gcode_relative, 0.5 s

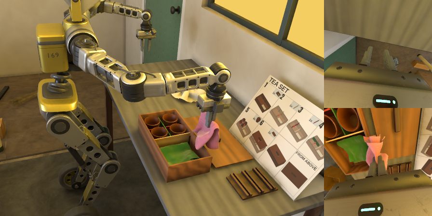R 453 -531 157, -1 1 -100, 100 3 -1, 3. L 470 371 97, 0 0 -100, -100 -3 0, 32. Base. Camera -58 -1337 803, 31 79 -53, 94 -32 7

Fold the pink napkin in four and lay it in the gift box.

T1 G91 G1 X-11.3 Y-6.7 Z-39.2 A-0.1 B-0.3 C0.2 S0.0
